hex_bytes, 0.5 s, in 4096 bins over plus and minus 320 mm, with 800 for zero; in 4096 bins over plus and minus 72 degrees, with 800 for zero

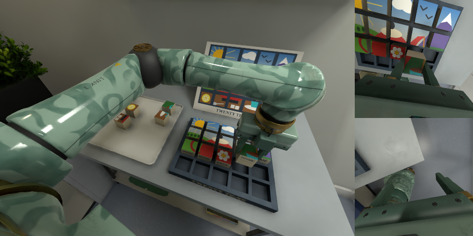R 366 370 -31, 0 100 0, 87 0 -50, 110. L 201 343 206, -1 100 0, 93 1 -37, 45. Base. Head 30 45. Camera 449, 0 71 71, 100 0 0

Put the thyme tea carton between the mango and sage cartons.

8008008008008008000008008118368037FB7F4A1C800800800800800
